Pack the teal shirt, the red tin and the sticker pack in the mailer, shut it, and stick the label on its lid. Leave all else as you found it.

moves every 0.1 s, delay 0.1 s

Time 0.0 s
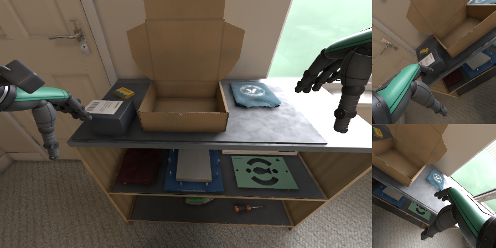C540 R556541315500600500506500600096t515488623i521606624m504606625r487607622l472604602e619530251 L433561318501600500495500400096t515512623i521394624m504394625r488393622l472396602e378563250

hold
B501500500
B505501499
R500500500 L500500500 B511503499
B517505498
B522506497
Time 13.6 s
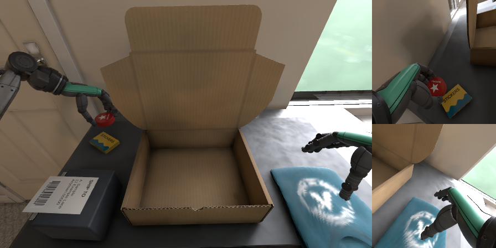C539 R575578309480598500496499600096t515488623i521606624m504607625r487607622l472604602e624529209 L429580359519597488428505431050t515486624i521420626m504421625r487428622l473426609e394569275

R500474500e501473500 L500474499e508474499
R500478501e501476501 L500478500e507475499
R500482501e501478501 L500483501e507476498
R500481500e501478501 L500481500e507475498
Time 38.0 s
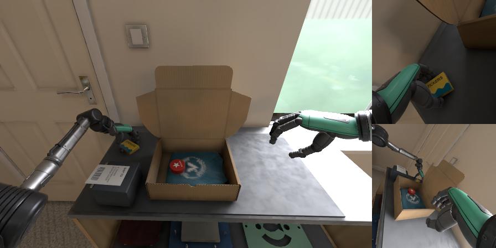C533 R560568333466591525428458555040t515519624i521574626m504574625r487575622l472577609e625540233 L432620393501600501441501419061t515489625i521412626m505412625r487409622l472408608e415573292

Lt503464489i500522497m500515498r500510500l500510501
L499501500t503465488i499524496m500515498r500509500
Lt503463487i499527495m500518497l500506500
Lt503463486i500527495m500518497l500505500
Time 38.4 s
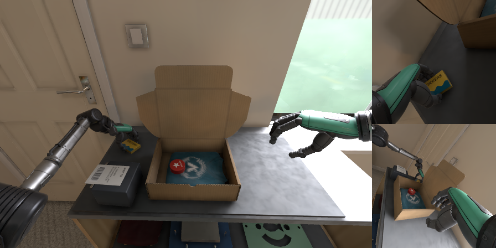C533 R560568333466591525428458555040t515519624i521574626m504574625r487575622l472577609e625540233 L432620393501600501441501419049t516480624i520416626m504416625r487416622l472418609e415573292

Lt503462486i500527495r501505499l500504500
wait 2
Lt501464487i500524496m500515497
Lt501466488i500523496
Lt501467489i500522496
Lt500468490i500522497m501514498
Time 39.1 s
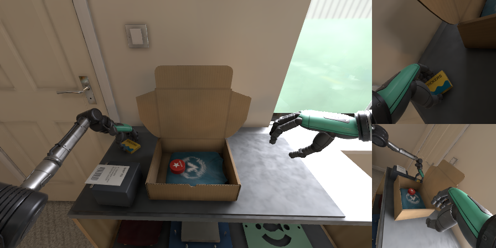C533 R560568333466591525428458555040t515519624i521574626m504574625r487575622l472577609e625540233 L432620393501600501441501419049t516481624i521417625m504417625r488417622l472422609e415573292

Li500521497
hold
hold
L500487499t500469490i500520497r500503500
L500471500
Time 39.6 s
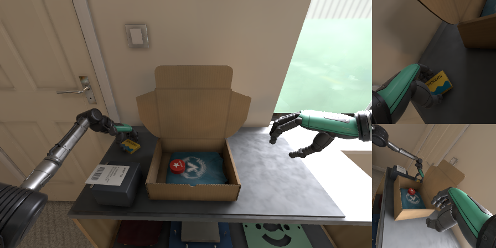C533 R560568333466591525428458555040t515519624i521574626m504574625r487575622l472577609e625540233 L432620393501600501441501419049t516481624i521417625m504418625r488417621l472422609e415573292

L500453501
L502445498
L504443489500499500500
L508448479500498500500
